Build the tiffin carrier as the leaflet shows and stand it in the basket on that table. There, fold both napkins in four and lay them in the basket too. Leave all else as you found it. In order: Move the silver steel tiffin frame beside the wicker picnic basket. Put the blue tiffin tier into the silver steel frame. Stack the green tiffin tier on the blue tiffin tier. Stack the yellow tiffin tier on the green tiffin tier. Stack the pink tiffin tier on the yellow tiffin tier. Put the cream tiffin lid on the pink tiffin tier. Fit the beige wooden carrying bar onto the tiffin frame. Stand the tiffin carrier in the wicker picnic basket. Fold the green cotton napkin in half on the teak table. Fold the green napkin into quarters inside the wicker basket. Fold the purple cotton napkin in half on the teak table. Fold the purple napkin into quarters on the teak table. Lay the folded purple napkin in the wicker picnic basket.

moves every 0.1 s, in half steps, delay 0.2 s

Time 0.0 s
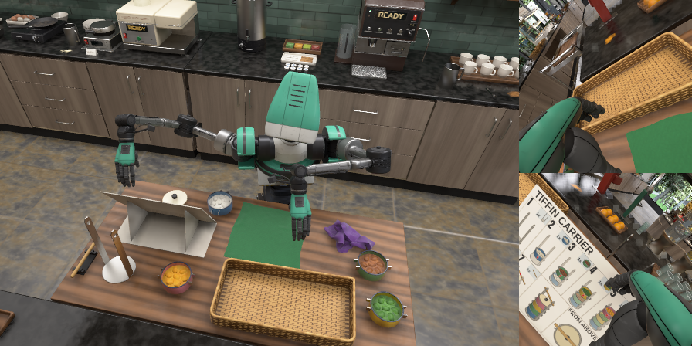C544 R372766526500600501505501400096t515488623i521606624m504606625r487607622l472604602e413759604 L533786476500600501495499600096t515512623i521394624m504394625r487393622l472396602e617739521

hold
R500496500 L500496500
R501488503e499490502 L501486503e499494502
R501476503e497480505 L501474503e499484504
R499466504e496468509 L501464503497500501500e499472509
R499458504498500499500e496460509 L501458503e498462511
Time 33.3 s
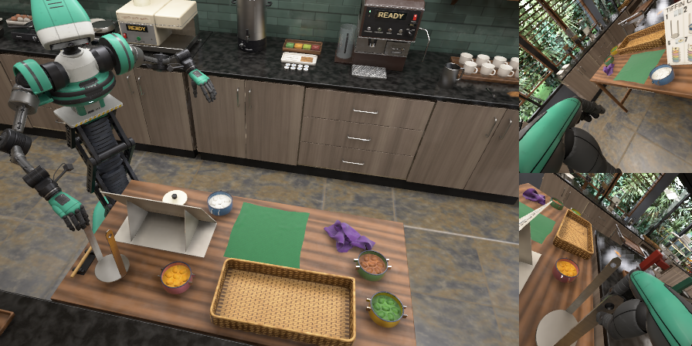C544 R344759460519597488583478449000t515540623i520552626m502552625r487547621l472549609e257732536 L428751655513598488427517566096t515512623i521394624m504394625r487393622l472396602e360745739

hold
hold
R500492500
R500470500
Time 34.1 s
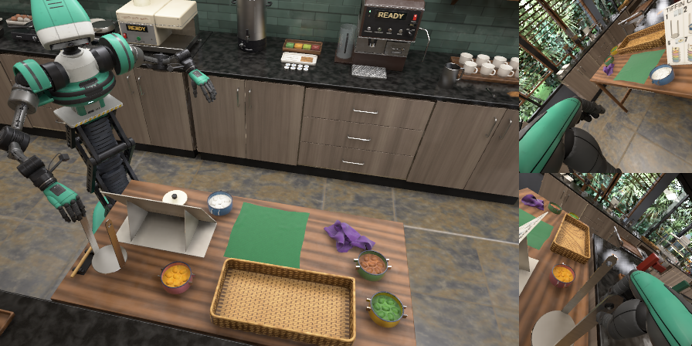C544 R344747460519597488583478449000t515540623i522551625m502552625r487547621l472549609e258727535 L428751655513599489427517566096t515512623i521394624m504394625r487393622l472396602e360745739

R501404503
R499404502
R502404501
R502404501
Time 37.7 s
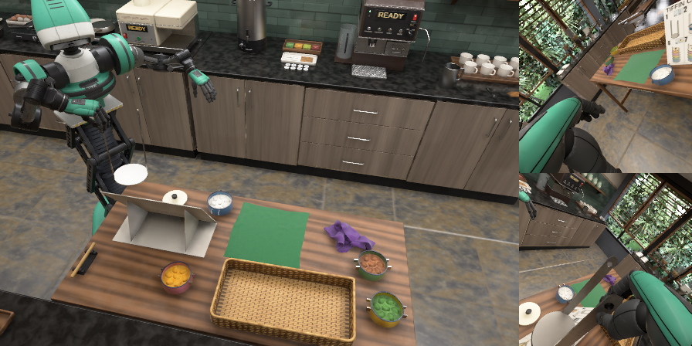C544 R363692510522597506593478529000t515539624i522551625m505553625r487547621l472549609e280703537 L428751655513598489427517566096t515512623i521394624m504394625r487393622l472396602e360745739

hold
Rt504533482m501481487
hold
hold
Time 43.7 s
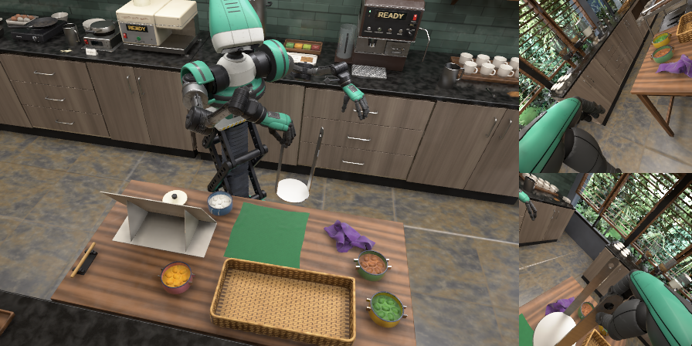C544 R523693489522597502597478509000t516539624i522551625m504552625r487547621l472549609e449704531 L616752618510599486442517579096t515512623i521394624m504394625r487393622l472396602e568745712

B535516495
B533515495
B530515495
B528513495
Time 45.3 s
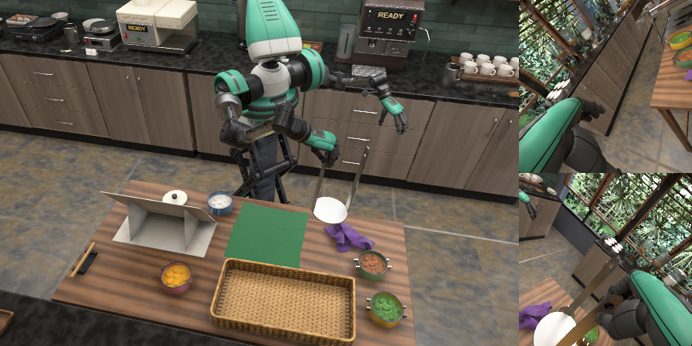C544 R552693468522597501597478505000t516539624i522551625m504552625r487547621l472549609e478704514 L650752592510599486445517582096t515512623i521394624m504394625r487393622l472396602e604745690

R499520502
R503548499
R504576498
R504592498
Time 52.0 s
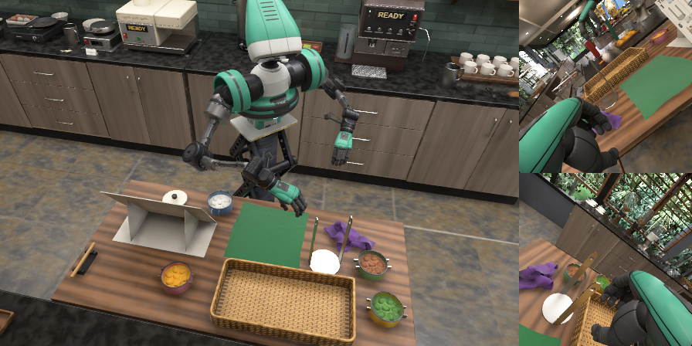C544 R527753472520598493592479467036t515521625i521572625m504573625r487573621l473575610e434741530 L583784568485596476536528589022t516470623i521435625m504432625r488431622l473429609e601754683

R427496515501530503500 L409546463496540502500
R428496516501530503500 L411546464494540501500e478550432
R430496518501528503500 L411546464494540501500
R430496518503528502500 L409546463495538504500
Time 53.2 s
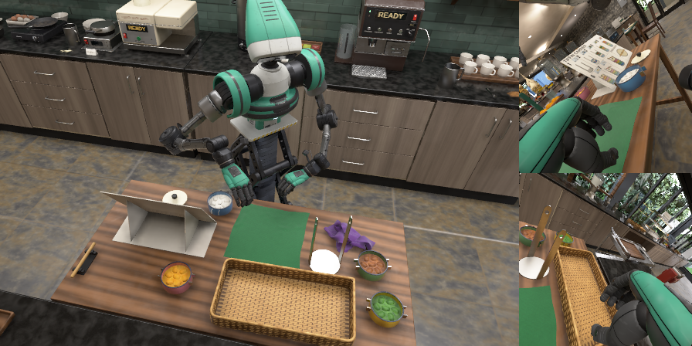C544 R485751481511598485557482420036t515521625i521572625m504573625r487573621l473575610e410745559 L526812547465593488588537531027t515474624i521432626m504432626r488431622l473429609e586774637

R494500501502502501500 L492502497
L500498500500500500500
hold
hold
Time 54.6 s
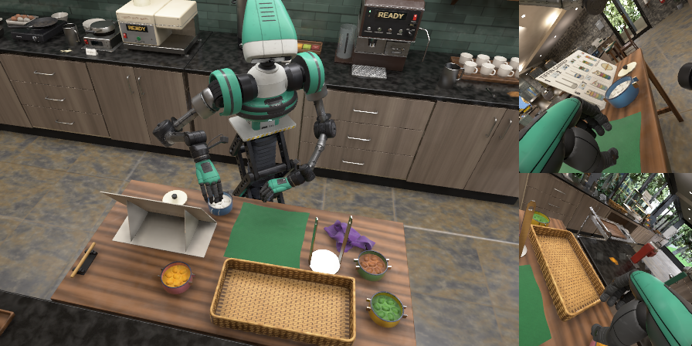C544 R453751485507599484538483409036t515521625i521572625m504573625r487573621l473575610e394746579 L504813541462593496592538509027t515474624i521432626m504432626r488431622l473429609e580774614

B501485427
B501486433
B501488442
B501490454
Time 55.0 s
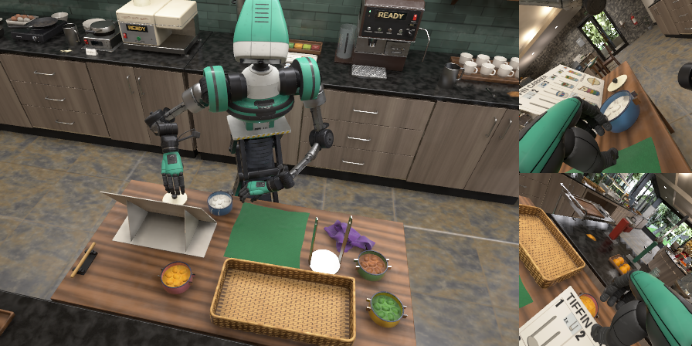C544 R420751497503598483518483403036t515521625i521572625m504573625r487573621l473575610e383746600 L482813540463593504592538489027t515474624i521432626m504432626r488431622l473429609e572774596

B500493467
B500496482
hold
hold
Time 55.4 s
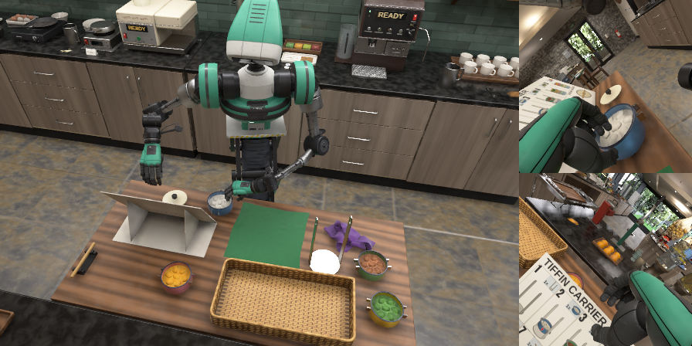C544 R402751507501598483506483402036t515521625i521572625m504573625r487573621l473575610e379746612 L469813542464593509590537478027t515474624i521432626m504432626r488431622l473429609e567774588

hold
hold
hold
L499502502
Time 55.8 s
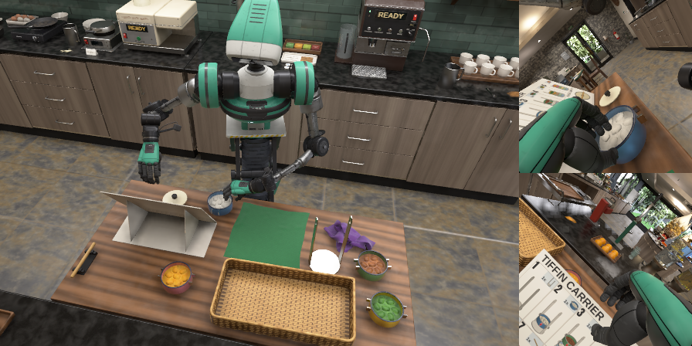C544 R402751507501598483506483402036t515521625i521572625m504573625r487573621l473575610e379746612 L469813542463593509590538478027t515474624i521432626m504432626r488431622l473429609e567774588

L494516505
L488530507
L491538506
L496538502
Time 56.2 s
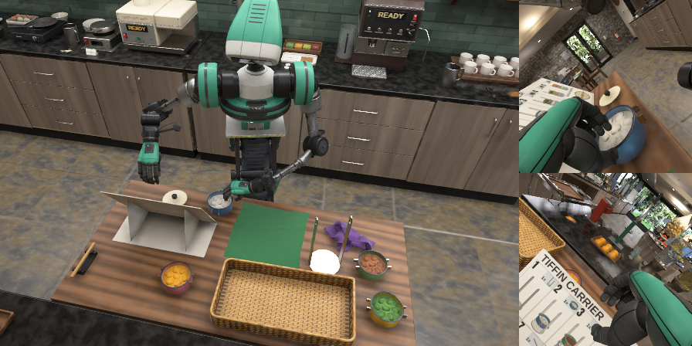C544 R402751507501598483506483402036t515521625i521572625m504573625r487573621l473575610e379746612 L468815543464593509590538478027t515474624i521432626m504432626r488431622l473429609e566775588

L499524502
hold
hold
hold
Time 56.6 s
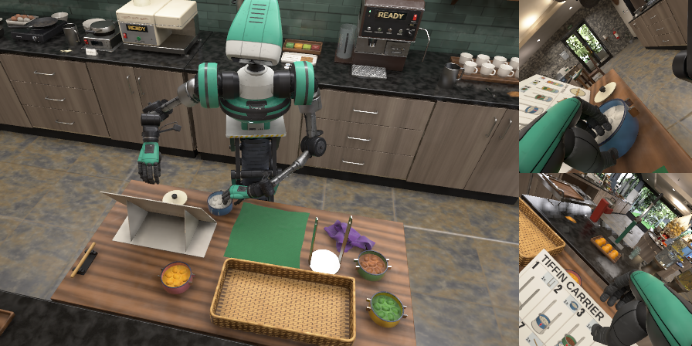C544 R402751507501598483506483402036t515521625i521572625m504573625r487573621l473575610e379746612 L467822544463593509590538478027t515474624i521432626m504432626r488431622l473429609e564775589

Lt500496501i500506500m500506500r500505500l500505500
hold
Lt500495500i500506500m500506499r500505500l500505500
Lt500494500i500506500m500506500r500505500l500505500
Lt500494500i500506500m500506500r500505500l500505500
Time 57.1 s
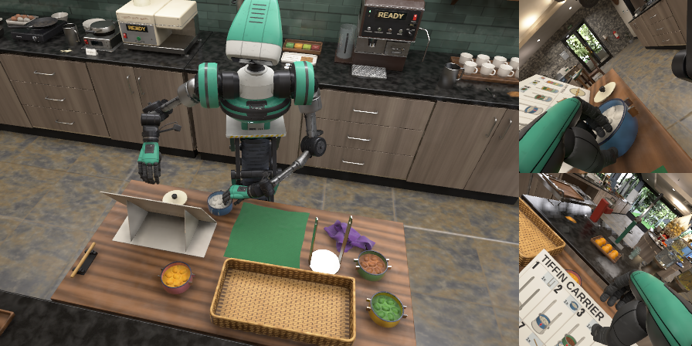C544 R402751507501598483506483402036t515521625i521572625m504573625r487573621l473575610e379746612 L467821544463593509590538478019t515471625i521437626m504437626r488435622l473433609e564775589

Lt500495500i500506500m500505500r500505500l500505500
Lt500494499i500506499m500506499r500505500l500505500
Lt500494500i500506500m500506500r500505500l500505500
Lt500499500i500505500m500505500r500505500l500505500
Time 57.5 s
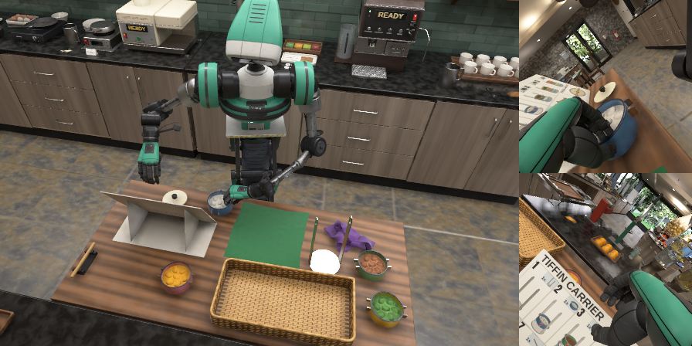C544 R402751507501598483506483402036t515521625i521572625m504573625r487573621l473575610e379746612 L467822544463593509590538478006t515465625i521444626m504443626r488441622l473439609e564775589

Lt502485494i499508496m500502498r500503499l500507500
Lt504469485i499515492m500505496r501505498
Lt506459476i498520488m501507494r501507497
Lt505462478m501508495r501507497
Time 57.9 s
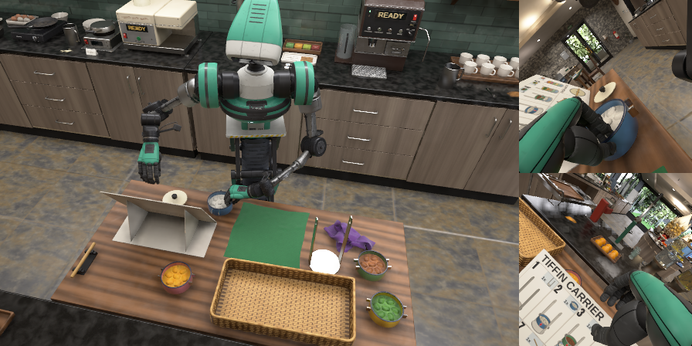C544 R402751507501598483506483402036t515521625i521572625m504573625r487573621l473575610e379746612 L467822544464593509590537478000t515463625i521447626m504448625r487444622l473446610e564775589

Lt504463479i497523488m501509495l500502500
Lt503465480i497524488
hold
Li498525487
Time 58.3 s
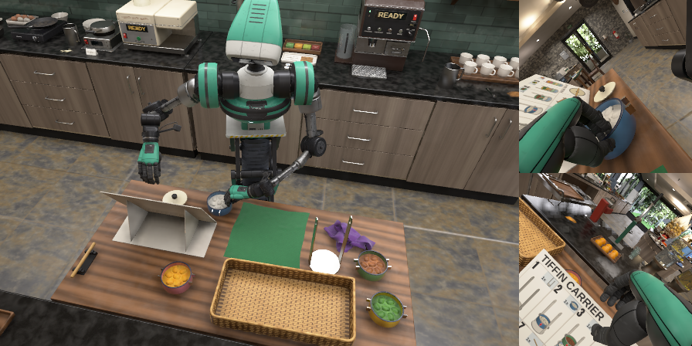C544 R402751507501598483506483402036t515521625i521572625m504573625r487573621l473575610e379746612 L467822544464593509590537478000t516459623i521446625m505448624r488445622l473449610e564775589

hold
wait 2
L500496500t502468483i498524488m500507497r500504498
Lt501475488i498520491m500505498
Lt500475489r500503499
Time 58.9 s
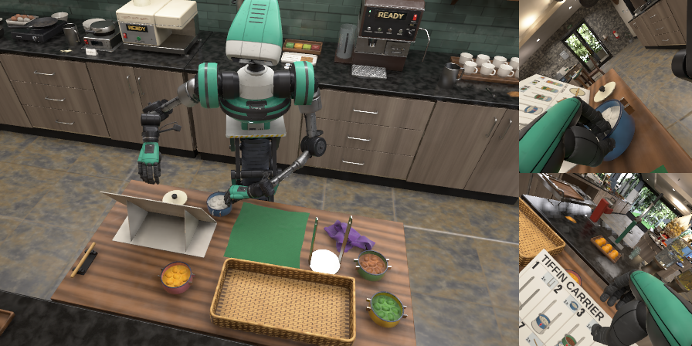C544 R402751507501598483506483402036t515521625i521572625m504573625r487573621l473575610e379746612 L467822544464593509590537478000t517459623i521445626m505448624r488446621l473450610e564775589

hold
L500496500
L500474500
L500448500r501505498
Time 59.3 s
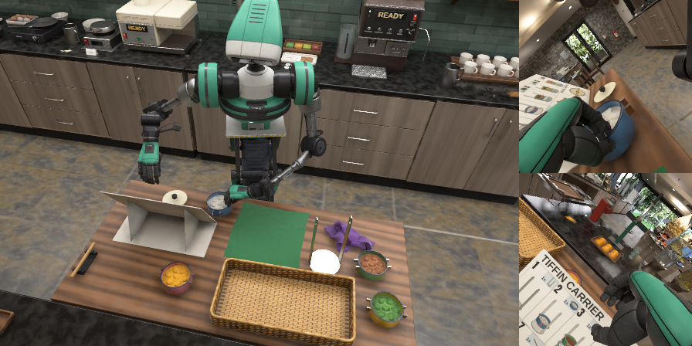C544 R402751507501598483506483402036t515521625i521572625m504573625r487573621l473575610e379746612 L467821543464593509590537478000t516460624i521446626m505448624r487445622l473450610e564775589

L500424500
L500408500t501471485i498521489
L500396500t502467482i498524488m500507496r501506497
L500392500t502464480i498525487m500508496
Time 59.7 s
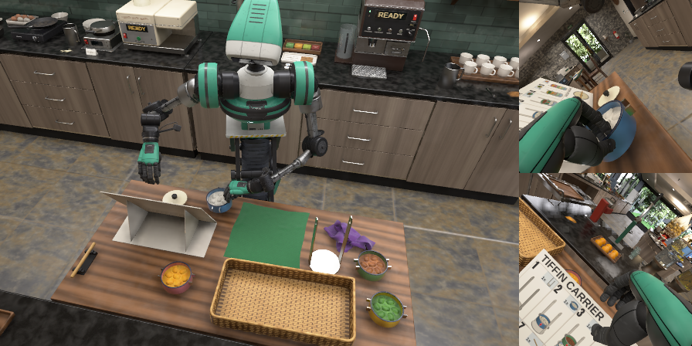C544 R402751507501598483506483402036t515521625i521572625m504573625r487573621l473575610e379746612 L467810543464593509590537478000t516460624i521446626m505448624r487445622l473450610e567774587

L500388500r501507497
L500386500i498526486r501506497
L500386500
L503386499502498501500
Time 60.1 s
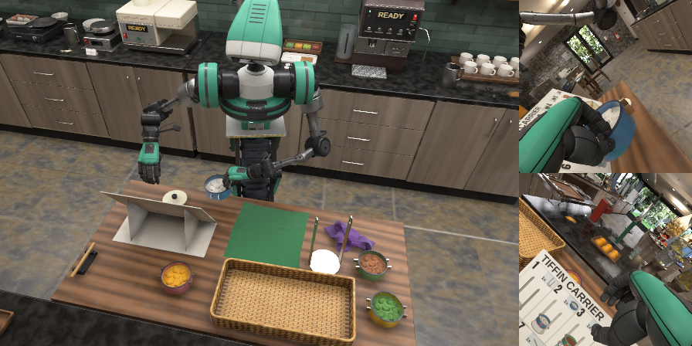C544 R402751507501598483506483402036t515521625i521572625m504573625r487573621l473575610e379746612 L468787543464593509590537478000t516460624i520445626m505448624r488446621l473450610e568771581

L511388495501492503500
L521392487499488502500
L539402475500480500500
L553414468502472501500e523484487
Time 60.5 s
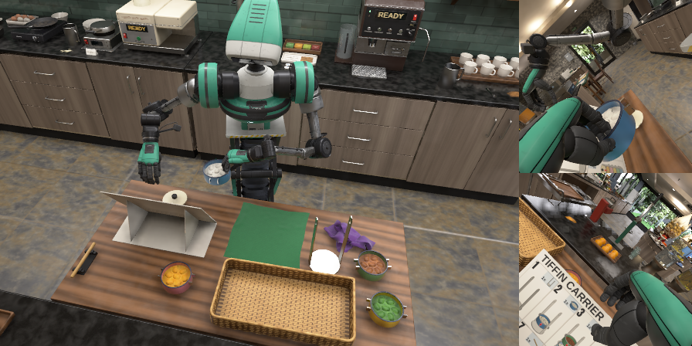C544 R402751507501599483506483402036t515521625i521572625m504573625r487573621l473575610e379746612 L469764543463593507591537481000t516460624i521446626m505448624r488446621l473450610e568767573

L564436463501466503500e531492504
L567456461499462502500
L569474460500462500500
L569482460500462500500
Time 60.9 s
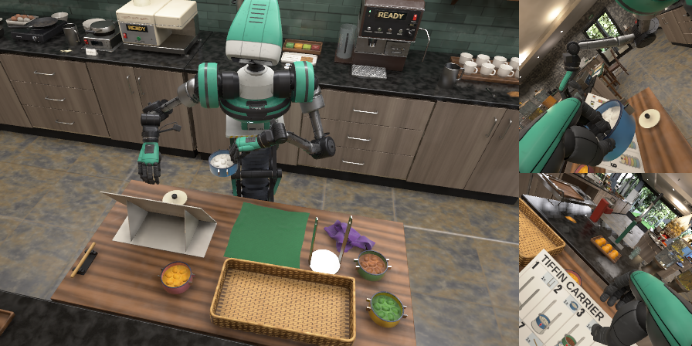C544 R402751507501598483506483402036t515521625i521572625m504573625r487573621l473575610e379746612 L480748535462593500593538501000t516460624i521446626m505448624r488446621l473450610e575764573

L567492461500462500500
L566496460499462502500
L566498460499464502500t501465480m500507497
L569498460498464499500
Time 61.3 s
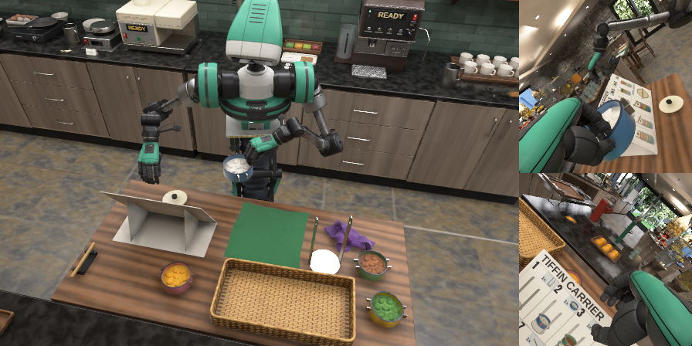C544 R402751507501598483506483402036t515521625i521572625m504573625r487573621l473575610e379746612 L495746526464593490589537526000t516460624i521446626m505448624r488446621l473450610e583763578

L569498460498462499500
L566498460499462502500e520502528
L566498460499462502500e514502526
L567498458500462500500
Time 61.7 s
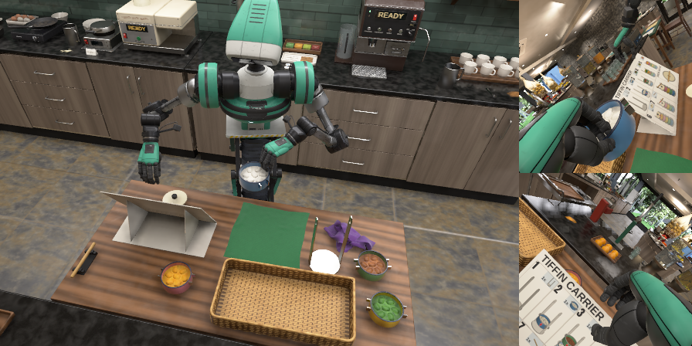C544 R402751507501598483506483402036t515521625i521572625m504573625r487573621l473575610e379746612 L509746517468593480579537549000t516460623i521446626m505448625r488446621l473450610e590763584

L567496458498462499500
L566498460498462499500
L566498460498462499500
L564498459498462499500t500466481i498527486
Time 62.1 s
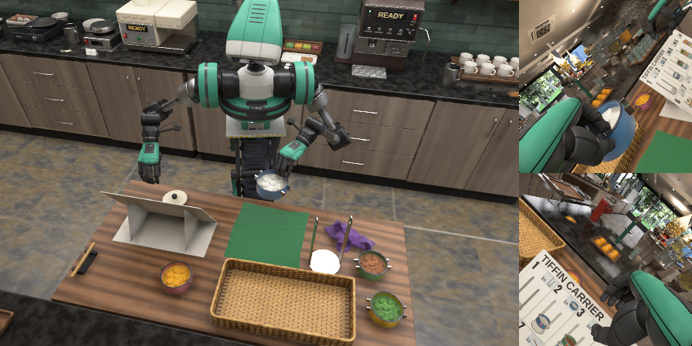C544 R402751507501598483506483402036t515521625i521572625m504573625r487573621l473575610e379746612 L523746508475593473562537569000t516459623i521446626m505448625r488446621l473450610e592762588

L565496457497462501500
L566498460499462502500
L566496460500462500500
L567498458498462499500
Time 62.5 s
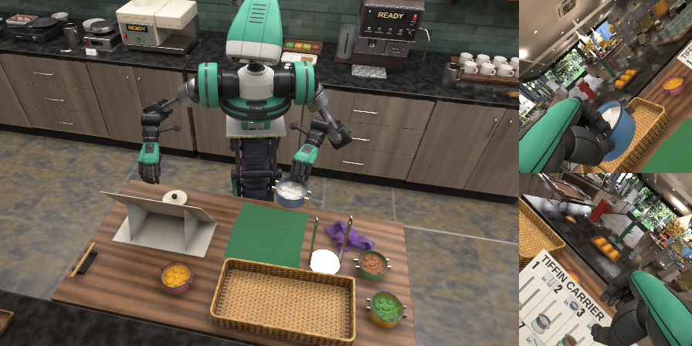C544 R402751507501599483506483402036t515521625i521572625m504573625r487573621l473575610e379746612 L537746499483593467541538583000t516460624i521446626m505448625r488446621l473450610e593762589

L565496457498464499500
L564498459498464499500
L563496461498464499500
L559496463498464499500
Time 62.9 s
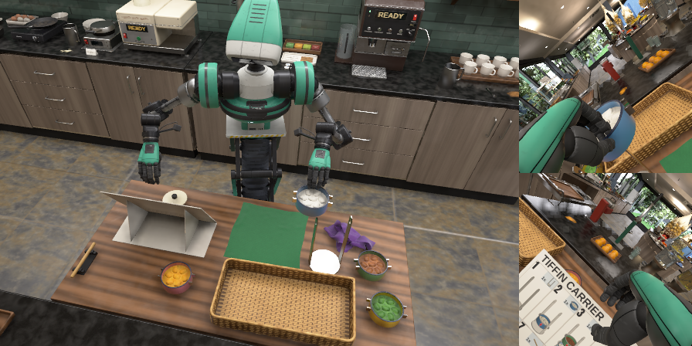C544 R402751507501598483506483402036t515521625i521572625m504573625r487573621l473575610e379746612 L551746490492593464518537591000t516460624i521446626m505448625r488446621l473450610e593761587

L547496469498472499500
L532498478498480499500
L517498490
L504498498498496499500
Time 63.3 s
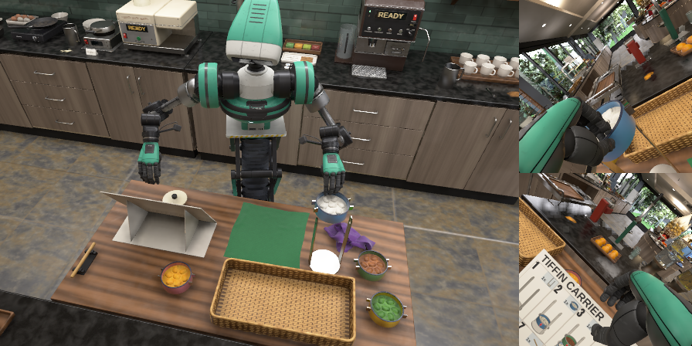C544 R402751507501599483506483402036t515521625i521572625m504573625r487573621l473575610e379746612 L563746482501593463497537593000t516460624i521446626m505448625r488445621l473450610e592760584

hold
L499498502
hold
hold
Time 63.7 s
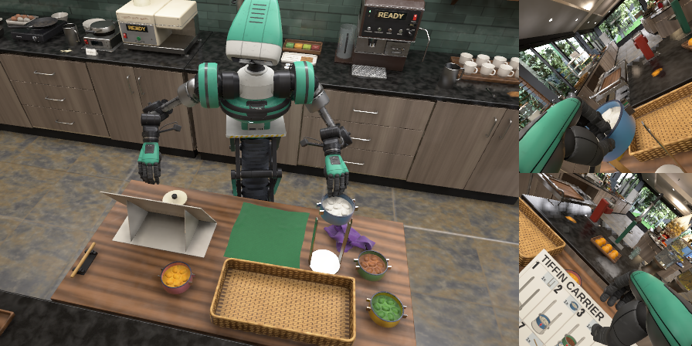C544 R402751507501599483506483402036t515521625i521572625m504573625r487573621l473575610e379746612 L564746481502593463494537593000t516460624i521446626m505448625r488446621l473450610e592761583

L500502500498504499500t500466482i498527485m500506497
L503508499498508499500
L504510501497510498500
L504512501497510498500
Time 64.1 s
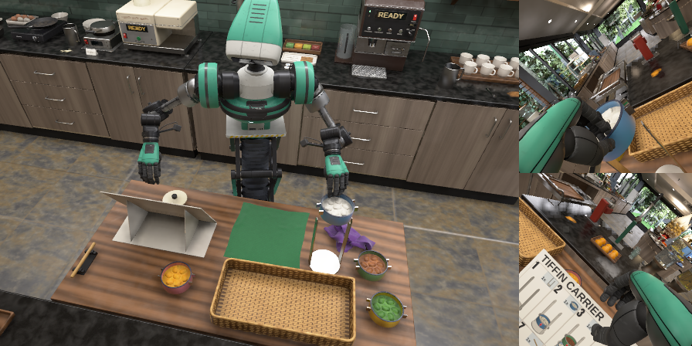C544 R402751507501599483506483402036t515521625i521572625m504573625r487573621l473575610e379746612 L564747481502593462497538593000t516460624i521446626m505448625r488445621l473450610e592761584

L503514499497510498500
L503520499498510499500
L501528498
L500538500
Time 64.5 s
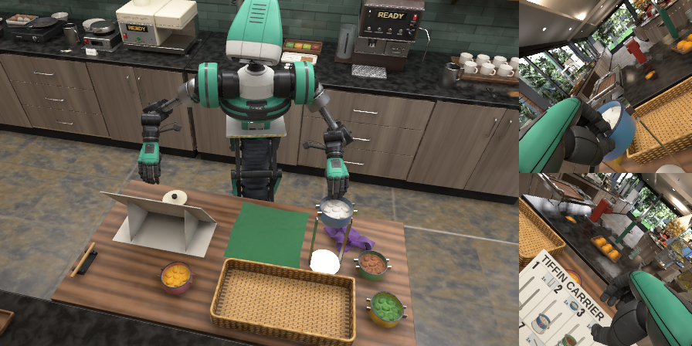C544 R402751507501599483506483402036t515521625i521572625m504573625r487573621l473575610e379746612 L565750481500592461504539592000t516460624i521446626m504448625r488445621l473450610e594761588

L499542502
L499540502
L500540500
L500544500
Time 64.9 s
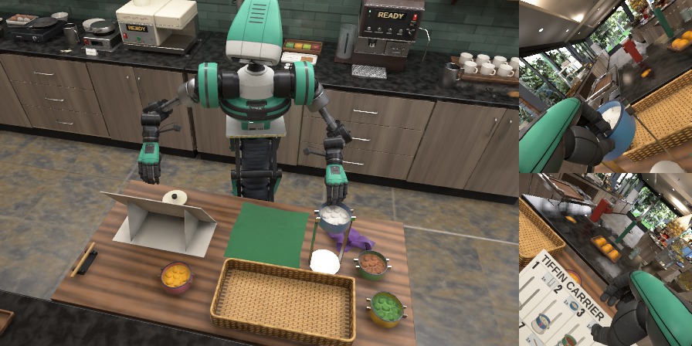C544 R402751507501599483506483402036t515521625i521572625m504573625r487573621l473575610e379746612 L565759481500592461505539592000t516460624i521446626m504448625r488445621l473450610e593763592

L500560500
L500574500
L499590502
L500596500t499466481i498527485
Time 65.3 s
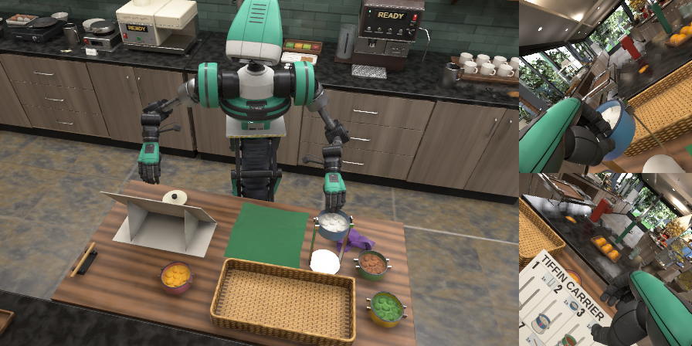C544 R402751507501598483506483402036t515521625i521572625m504573625r487573621l473575610e379746612 L565771481500592461505539592000t516460624i521446626m504448625r488446621l473450610e591766597

L500602500
L500600500
L500600500
L500600500
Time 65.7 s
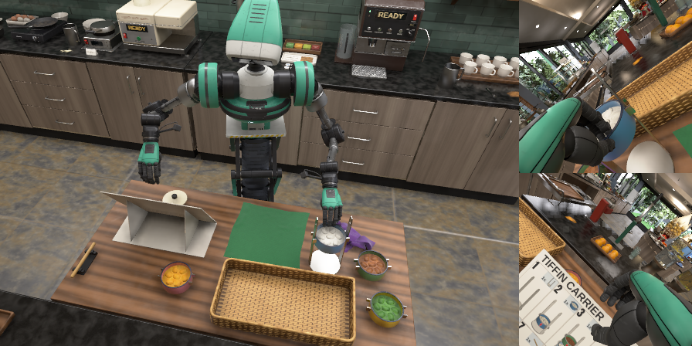C544 R402751507501598483506483402036t515521625i521572625m504573625r487573621l473575610e379746612 L565792481500592461505539592000t515460624i521446626m504448625r488445621l473450610e587770603

L500598500
L500590500
L500568500498500499500
L499548502
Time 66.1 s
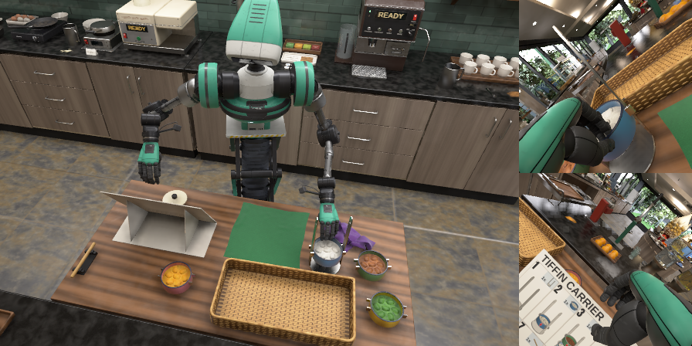C544 R402751507501598483506483402036t515521625i521572625m504573625r487573621l473575610e379746612 L565813481500592461505539592000t515460624i521446626m504448625r488445621l473450610e582773605

L502530501
L502522501
L500512500
hold
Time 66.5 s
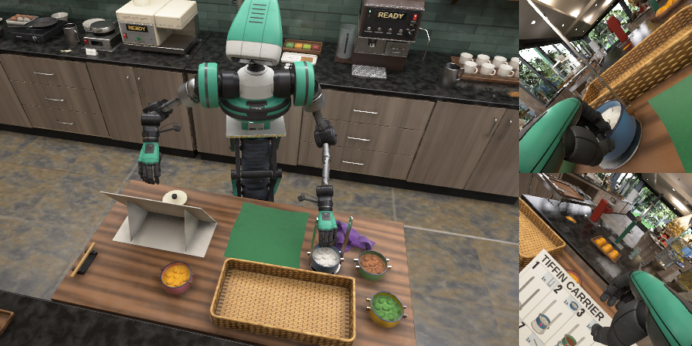C544 R402751507501599483506483402036t515521625i521572625m504573625r487573621l473575610e379746612 L565822481500592461505539592000t515460624i521446626m504448625r488445621l473450610e580774604

hold
Lt499467482i498528484m500505497
L500498500
hold
hold
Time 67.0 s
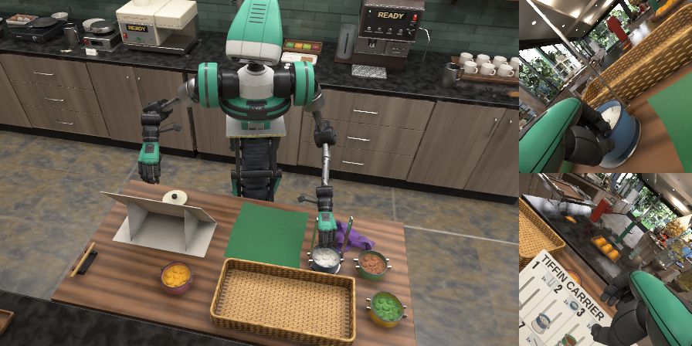C544 R402751507501598483506483402036t515521625i521572625m504573625r487573621l473575610e379746612 L565822481500592461505539592000t515460624i521446626m504448625r488445621l473450610e580774604

hold
L500500500t499471486i498524487m500504498r501505498
Lt499487495i499511495m500502499r500502499
Lt500501500i500499500m500499500r500499500
Lt500501500r500499500l500499500
Lt500502500i500499500m500498500r500499500l500497500
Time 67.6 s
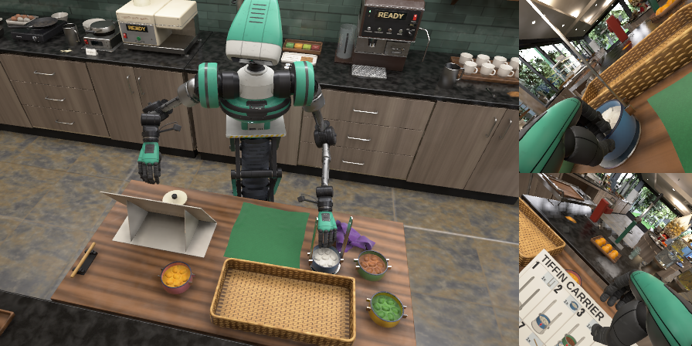C544 R402751507501598483506483402036t515521625i521572625m504573625r487573621l473575610e379746612 L565822481500592461505539592000t515461624i520445626m504447625r488444622l473450610e580774604

Lt500502500i500499500m500498500r500498500l500496500
Lt500504500i500496500m500495500r500496500l500495500
Lt499511500i500489499m500489500r500491500l500486500
Lt500512500i500488499m500488500r500491500l500484500
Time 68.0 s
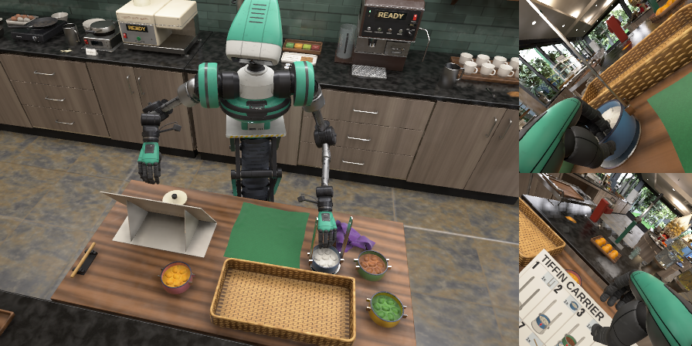C544 R402751507501598483506483402036t515521625i521572625m504573625r487573621l473575610e379746612 L565822481500592461505539592005t515464624i521442626m504444625r488442622l473446609e580774604

Lt500508500i500492499m500491500r500492500
Li500497500l500493500
hold
hold
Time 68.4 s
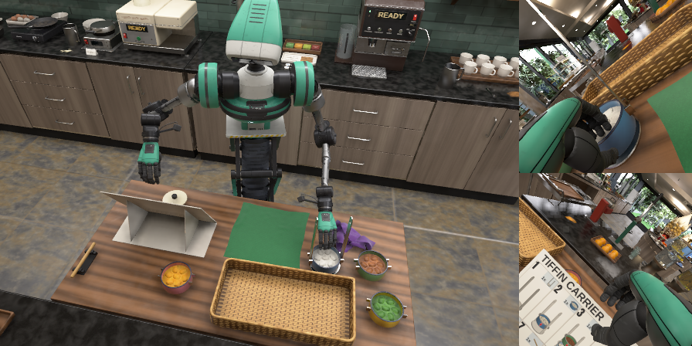C544 R402751507501598483506483402036t515521625i521572625m504573625r487573621l473575610e379746612 L565822481500592461505539592027t515475624i521431625m504432625r488431622l473430610e580774604

hold
L500480500
L499458504
L500446524
L503448548
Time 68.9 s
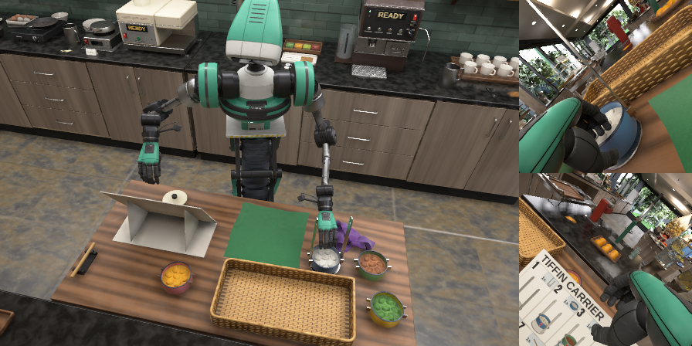C544 R402751507501599483506483402036t515521625i521572625m504573625r487573621l473575610e379746612 L565818481500592461505539592028t515475624i521431625m504432625r488431622l473429610e581773605

L509448569502500501500
L521450572502498501500
L550470537502490501500
L579494491502484501500
